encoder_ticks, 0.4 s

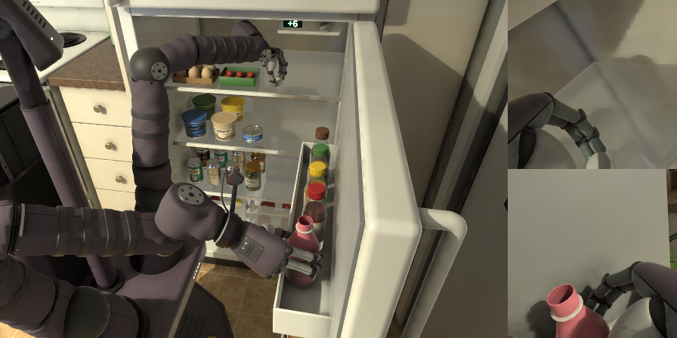R joints -10 -17 23 145 -91 29 160, 490 -43 26, 53 58 -62, 74 -67 1, 55, tips 15 6 140, 23 76 141, 6 76 141, -9 37 57, -23 35 52. L joints 85 -12 33 96 -27 31 34, 332 727 39, 15 17 -97, -32 -92 -21, 26, tips 15 -21 139, 23 -62 140, 6 -63 140, -9 -36 58, -23 -35 52. Torso joints 198. Camera 508 -546 585, -17 79 -59, 98 19 -2
1938,1855,2307,3694,1009,2381,3871,55,15,6,140,23,76,141,6,76,141,-9,37,57,-23,35,52,3019,1911,2426,3144,1739,2405,2438,26,15,-21,139,23,-62,140,6,-63,140,-9,-36,58,-23,-35,52,198

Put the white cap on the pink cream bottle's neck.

1938,1856,2307,3694,1009,2380,3870,40,17,35,136,22,60,137,6,60,136,-9,37,57,-23,35,53,3017,1904,2427,3150,1741,2407,2441,11,16,-36,136,22,-55,138,6,-56,138,-9,-36,58,-23,-35,52,198
